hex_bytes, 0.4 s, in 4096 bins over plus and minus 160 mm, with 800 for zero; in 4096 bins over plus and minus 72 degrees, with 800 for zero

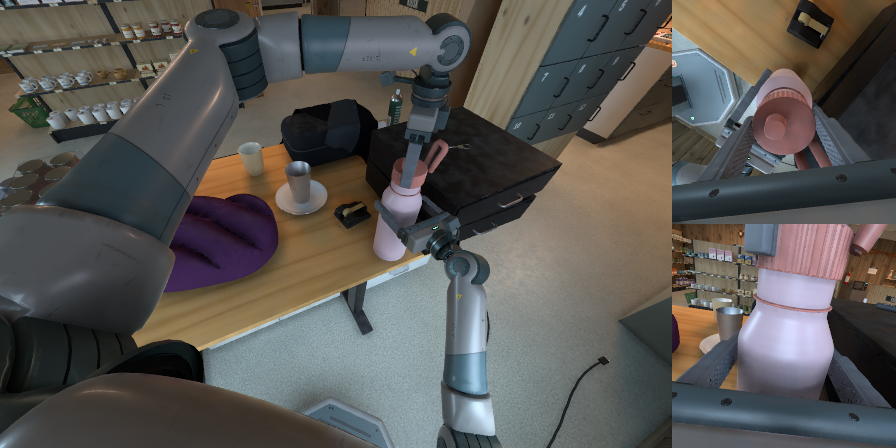R 165 497 518, -42 9 90, 91 0 42, 103. L 174 387 499, 0 100 0, 35 0 94, 77. Camera 705, 0 76 65, 100 0 0

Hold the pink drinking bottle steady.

80080080080080080047580380287C8008008007A7
